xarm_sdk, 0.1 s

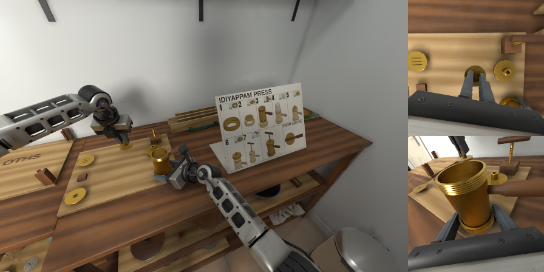R 483 216 28, 31 86 -41, 94 -34 0, 69. L 539 387 110, 28 8 -96, 26 -96 -1, 13. Base. Camera 126 12 482, 79 11 -61, 14 -99 0
right.set_servo_cartesian([482.8, 215.6, 27.8, 179.9, -65.9, 70.0])
right.set_gripper_position(536)
left.set_servo_cartesian([538.6, 386.9, 109.8, -179.6, -17.2, 15.2])
left.set_gripper_position(101)
base.move(0.0, 0.0, 0.0)

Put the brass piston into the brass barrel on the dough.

right.set_servo_cartesian([482.7, 215.5, 27.9, 180.0, -65.9, 70.0])
right.set_gripper_position(457)
left.set_servo_cartesian([525.4, 342.9, 128.7, -179.9, -17.1, 12.5])
left.set_gripper_position(0)
base.move(-0.2, 0.1, 0.0)
